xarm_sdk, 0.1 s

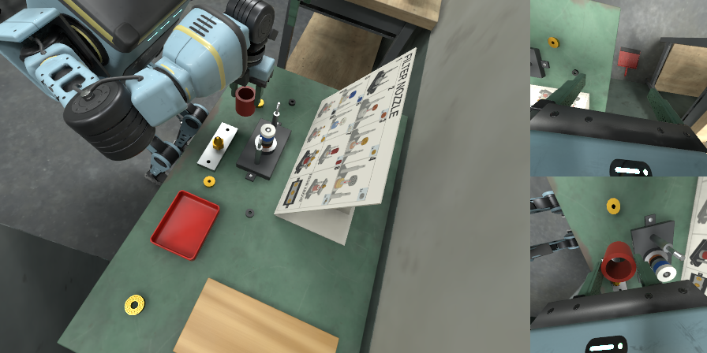R 472 -74 122, 0 0 -100, 100 5 0, 54. L 487 221 197, 0 0 -100, 0 100 0, 110. Base. Camera 674 -513 650, -10 43 -90, 90 43 10
right.set_servo_cartesian([472.0, -74.1, 122.3, 179.8, 0.1, 92.8])
right.set_gripper_position(415)
left.set_servo_cartesian([487.4, 220.9, 196.6, -180.0, 0.0, -179.9])
left.set_gripper_position(850)
base.move(0.0, 0.0, 0.0)

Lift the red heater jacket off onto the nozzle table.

right.set_servo_cartesian([454.8, -63.9, 84.3, 179.9, 0.0, 92.8])
right.set_gripper_position(369)
left.set_servo_cartesian([487.2, 220.8, 196.8, -180.0, 0.0, -179.9])
base.move(-0.1, 0.0, 0.0)
